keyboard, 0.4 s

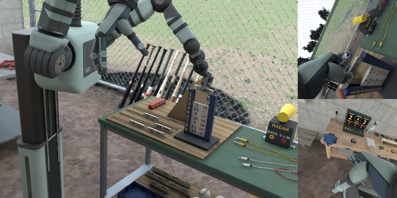R -41 165 627, 44 88 -18, -84 33 -43, 81, tips 13 -10 103, 18 89 104, 3 90 105, -11 90 102. L 298 476 1374, -6 99 14, -75 4 -66, 4, tips 13 -27 104, 17 -45 105, 4 -42 105, -10 -40 102. Base. Camera 766, 2 37 93, 100 -7 0

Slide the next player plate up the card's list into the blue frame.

L> f11 s1 l1 x4 thumb -1 0 0
